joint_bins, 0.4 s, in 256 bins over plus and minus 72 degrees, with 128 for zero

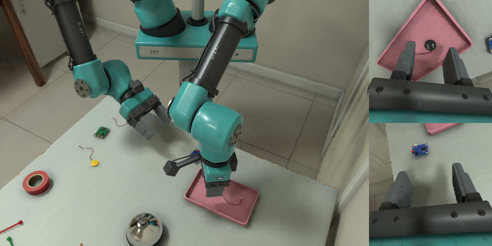R joints 5 47 107 103 35 20, 622 -82 73, 52 72 -47, 81 -59 -1, 63. L joints -15 65 67 -23 54 -50, 773 67 46, 1 -1 -100, -98 -18 -1, 45. Camera 1184 35 666, -70 -6 -71, -7 100 -1

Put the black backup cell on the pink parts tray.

128 128 128 128 128 128 172 128 120 128 130 136 124 123
